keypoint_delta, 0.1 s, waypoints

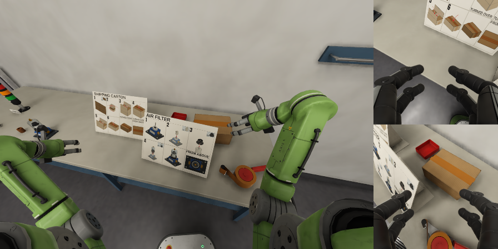R 236 390 401, -35 76 54, 84 0 55, 79, tips 19 -47 146, 18 48 147, -18 48 146, -18 -48 147. L -537 478 334, -16 80 58, 97 0 26, 40, tips 18 28 146, 18 -28 147, -18 -27 146, -18 28 146. Base. Head -3 44. Camera 710, 0 70 72, 100 0 0

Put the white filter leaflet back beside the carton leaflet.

done
